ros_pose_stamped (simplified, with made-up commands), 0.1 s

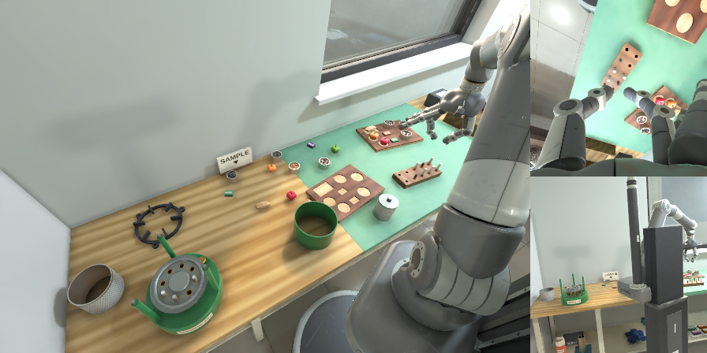R 197 -573 228, 0 1 -100, 100 6 0, 17, tips 0 -22 176, 30 124 157, 0 19 178, -30 122 159. Camera 184 353 767, 48 -50 -72, -74 -67 -4
pose: {position: {x: 0.1972, y: -0.5729, z: 0.2279}, orientation: {x: -0.686, y: -0.728, z: -0.004, w: 0.006}}
gripper: {position: 0.0172}
thumb: {thumb_x: 0.0000, thumb_y: -0.0217, thumb_z: 0.1760}
index: {index_x: 0.0303, index_y: 0.1244, index_z: 0.1572}
middle: {middle_x: 0.0000, middle_y: 0.0188, middle_z: 0.1783}
ring: {ring_x: -0.0303, ring_y: 0.1223, ring_z: 0.1592}

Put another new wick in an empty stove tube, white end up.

pose: {position: {x: 0.1886, y: -0.5782, z: 0.1748}, orientation: {x: -0.686, y: -0.728, z: -0.001, w: 0.003}}
gripper: {position: 0.0166}
thumb: {thumb_x: 0.0000, thumb_y: -0.0215, thumb_z: 0.1756}
index: {index_x: 0.0303, index_y: 0.1244, index_z: 0.1571}
middle: {middle_x: 0.0000, middle_y: 0.0187, middle_z: 0.1784}
ring: {ring_x: -0.0303, ring_y: 0.1254, ring_z: 0.1563}
